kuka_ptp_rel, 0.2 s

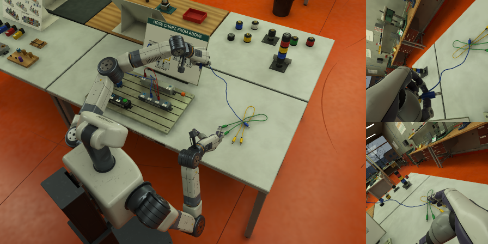R joints 21 9 -21 140 0 -88 95, 520 -82 235, 58 72 -38, 76 -65 -6, 96, tips 15 -12 123, 21 106 124, 4 106 125, -13 107 122, -28 104 102. L joints 108 28 -91 65 85 -61 -19, 749 166 326, 36 30 -88, -65 76 -1, 2, tips 16 -34 106, 18 -57 108, 7 -45 62, -10 -43 56, -22 -42 50. Torso joints 631. Base. Camera -149 -645 1400, 42 46 -78, 70 -71 -4

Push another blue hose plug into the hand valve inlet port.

R: PTP_REL {A1 -0.06, A2 0.07, A3 0.13, A4 0.03, A5 0.13, A6 0.06, A7 -0.01}
L: PTP_REL {A1 -0.40, A2 -0.28, A3 1.76, A4 0.73, A5 0.49, A6 2.58, A7 -6.88}
L: GRIP(0.0)
